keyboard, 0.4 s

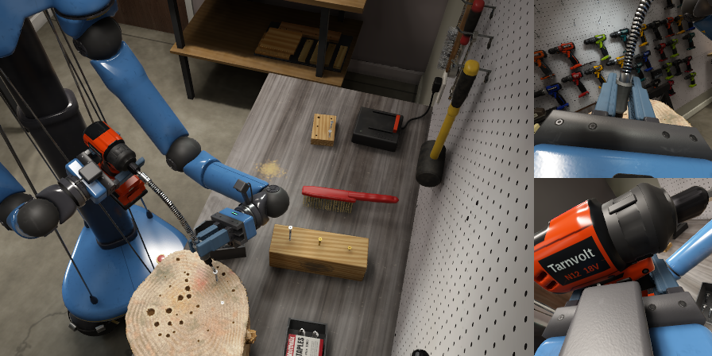R -320 783 657, 65 0 76, 69 43 -59, 67. L -159 879 473, -71 -24 -66, -68 47 57, 21. Base. Camera 1214, -1 80 60, 100 2 0

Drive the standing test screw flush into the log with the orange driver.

R> d28 r11 s25 k2 l2 x3 L> d16 r6 s13 i10 j12 x21
